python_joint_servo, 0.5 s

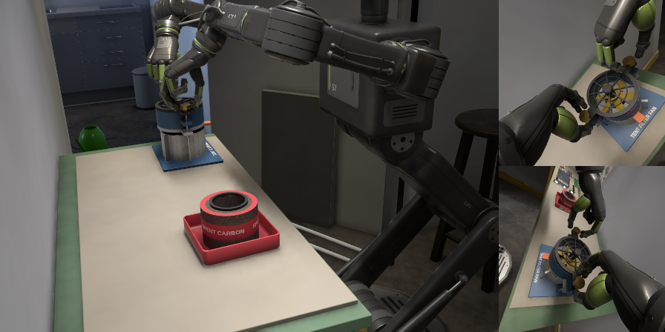R joints 102 60 -86 96 116 -72 -30, 479 -231 168, -1 1 -100, 41 91 0, 31, tips 14 24 124, 24 69 125, 6 70 125, -10 40 64, -22 40 58. L joints 110 13 -92 98 75 -75 71, 476 -71 168, 0 -1 -100, -95 33 0, 29, tips 17 -24 124, 24 -69 125, 6 -68 125, -10 -40 60, -22 -40 55. Torso joints 333. Base. Camera 672 1103 486, -26 -89 -38, -95 30 -4
right.servo_j([1.784, 1.054, -1.495, 1.673, 2.025, -1.254, -0.516])
right.gripper.move(0.031)
right.move_thumb(0.014, 0.024, 0.124)
right.move_index(0.024, 0.069, 0.125)
right.move_middle(0.006, 0.070, 0.125)
right.move_ring(-0.010, 0.040, 0.064)
right.move_little(-0.022, 0.040, 0.058)
left.servo_j([1.920, 0.226, -1.603, 1.711, 1.314, -1.310, 1.234])
left.gripper.move(0.029)
left.move_thumb(0.017, -0.024, 0.124)
left.move_index(0.024, -0.069, 0.125)
left.move_middle(0.006, -0.068, 0.125)
left.move_ring(-0.010, -0.040, 0.060)
left.move_little(-0.022, -0.040, 0.055)
torso.move(0.333)
base.move(0.000, 0.000, 0.000)

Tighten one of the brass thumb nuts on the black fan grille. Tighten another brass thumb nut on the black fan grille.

right.servo_j([1.740, 0.990, -1.452, 1.550, 2.130, -1.379, -0.791])
right.gripper.move(0.023)
right.move_thumb(0.015, 0.027, 0.124)
right.move_index(0.023, 0.065, 0.125)
right.move_middle(0.006, 0.066, 0.125)
right.move_ring(-0.010, 0.040, 0.066)
right.move_little(-0.021, 0.039, 0.060)
left.servo_j([1.957, 0.154, -1.635, 1.681, 1.309, -1.434, 1.482])
left.gripper.move(0.019)
left.move_thumb(0.015, -0.029, 0.124)
left.move_index(0.024, -0.064, 0.125)
left.move_middle(0.006, -0.064, 0.125)
left.move_ring(-0.010, -0.040, 0.066)
left.move_little(-0.021, -0.039, 0.060)
torso.move(0.334)
